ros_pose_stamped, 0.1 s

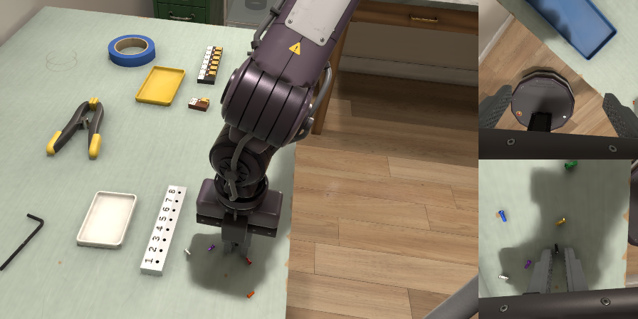R 388 -402 12, 0 0 -100, -76 65 0, 14. L 522 -84 228, 0 0 -100, 0 -100 0, 110. Camera 569 -122 545, -37 -59 -72, -87 49 5
right_pose: {position: {x: 0.3878, y: -0.4016, z: 0.0120}, orientation: {x: 0.420, y: -0.908, z: 0.000, w: 0.001}}
right_gripper: {position: 0.0144}
left_pose: {position: {x: 0.5218, y: -0.0836, z: 0.2285}, orientation: {x: -1.000, y: 0.001, z: 0.000, w: 0.001}}
left_gripper: {position: 0.1100}

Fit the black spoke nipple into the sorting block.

right_pose: {position: {x: 0.3886, y: -0.4016, z: 0.0119}, orientation: {x: 0.420, y: -0.908, z: 0.000, w: 0.001}}
right_gripper: {position: 0.0103}
left_pose: {position: {x: 0.5223, y: -0.0837, z: 0.2281}, orientation: {x: -1.000, y: 0.000, z: 0.000, w: 0.000}}
